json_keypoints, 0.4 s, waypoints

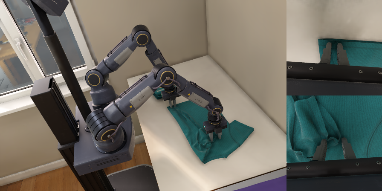R 583 -165 18, 0 0 -100, 100 0 0, 34. L 453 181 19, 0 0 -100, 100 0 0, 13. Base. Camera 227 -988 1048, 4 80 -60, 96 -20 -20
{"right": {"points": [583.4, -165.2, 137.7, 555.6, -165.3, 17.9, 610.0, -165.1, 17.6]}, "left": {"points": [452.8, 180.7, 138.7, 469.3, 181.1, 18.7, 436.4, 181.0, 18.7]}, "base": [0.0, 0.0, 0.000]}

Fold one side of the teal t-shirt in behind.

{"right": {"points": [583.4, -165.6, 137.0, 559.5, -165.2, 16.9, 607.9, -165.0, 17.0]}, "left": {"points": [452.9, 180.5, 137.5, 469.3, 180.8, 17.5, 436.3, 180.7, 17.5]}, "base": [0.0, -0.1, 0.000]}
